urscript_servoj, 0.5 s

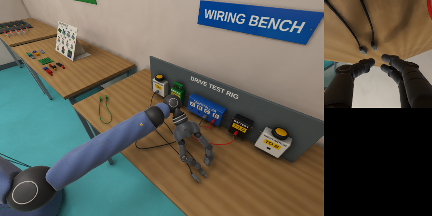R joints 37 55 -17 63 16 -100 7, 727 -1040 73, -25 -73 -64, 77 -55 33, 15, tips 0 -20 176, 15 18 178, -15 18 178. Torso joints 604. Base. Camera 391 -1099 648, 59 45 -67, 59 -80 -1
servoj([0.6471, 0.9532, -0.3024, 1.0983, 0.2858, -1.7378, 0.1225])
rq_move(230)
set_thumb([0.000, -0.020, 0.176])
set_index([0.015, 0.018, 0.178])
set_middle([-0.015, 0.018, 0.178])
set_torso([0.604])
set_base([0.000, 0.000, 0.0000])

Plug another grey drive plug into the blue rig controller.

servoj([0.6287, 0.9355, -0.3008, 1.0646, 0.2960, -1.7045, 0.1377])
rq_move(229)
set_thumb([0.000, -0.019, 0.176])
set_middle([-0.015, 0.019, 0.178])
set_base([0.000, 0.000, -0.0001])
